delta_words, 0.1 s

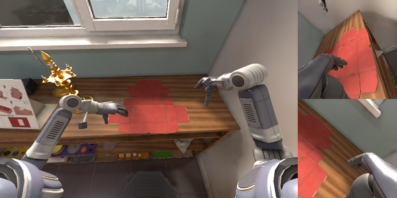R 273 421 381, -1 100 1, -11 -1 99, 96, tips 15 -12 123, 21 106 124, 4 106 125, -13 107 122, -28 104 102. L -181 541 309, 13 99 5, -93 14 -34, 96, tips 15 12 123, 21 -106 124, 4 -106 125, -13 -107 122, -28 -104 102. Base. Head 0 50. Camera 631, 0 77 64, 100 0 0

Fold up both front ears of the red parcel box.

R left 14 down 17 near 9 tipaway 1 ccw 9 tipleft 1 L right 0
